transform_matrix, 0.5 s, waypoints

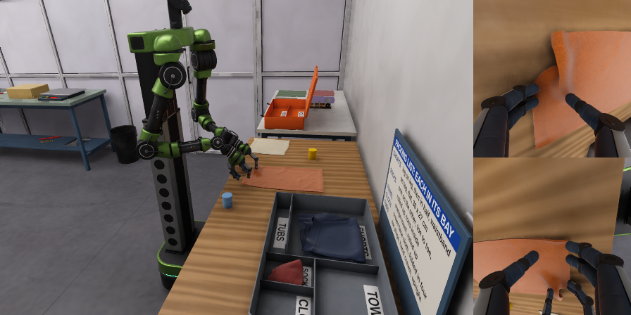R 362 -121 62, 23 17 -96, -97 14 -21, 40, tips 0 -29 145, 12 29 147, -12 28 147. L 378 33 32, 41 -12 -91, 90 -13 42, 40, tips 0 29 145, 12 -28 147, -12 -28 146. Base. Camera 684 -1526 849, -22 88 -42, 97 22 -5
right matrix: -0.099 -0.967 0.234 0.362 -0.975 0.142 0.173 -0.121 -0.201 -0.211 -0.957 0.062; gripper: 0.040; thumb: 0.000 -0.029 0.145; index: 0.012 0.029 0.147; middle: -0.012 0.028 0.147
left matrix: 0.172 0.898 0.405 0.378 0.983 -0.133 -0.124 0.033 -0.057 0.420 -0.906 0.032; gripper: 0.040; thumb: 0.000 0.029 0.145; index: 0.012 -0.028 0.147; middle: -0.012 -0.028 0.146
base: 0.000 0.000 0.000

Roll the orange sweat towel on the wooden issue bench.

right matrix: -0.099 -0.967 0.234 0.361 -0.975 0.142 0.173 -0.121 -0.201 -0.211 -0.957 0.063; thumb: 0.000 -0.030 0.145; index: 0.012 0.028 0.147; middle: -0.012 0.029 0.146
left matrix: 0.257 0.893 0.370 0.408 0.949 -0.160 -0.273 0.055 -0.184 0.421 -0.888 0.035; thumb: 0.000 0.030 0.145
